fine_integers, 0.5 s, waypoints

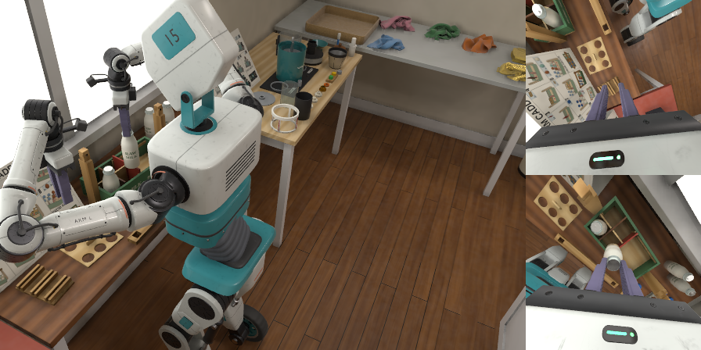R 426 -92 271, 1 -1 -100, 61 -79 1, 31. L 311 290 323, 0 0 -100, -96 28 0, 26. Base. Camera -527 883 1184, 31 -70 -64, -89 -45 6
42599,-9228,27065,29640,10081,122,3104,31060,29041,32261,-18883,25062,4,2578,0,0,0

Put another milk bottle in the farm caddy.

43701,-7057,26348,29490,10607,252,2118,31022,29006,32262,-18885,25069,-13,2579,0,0,1
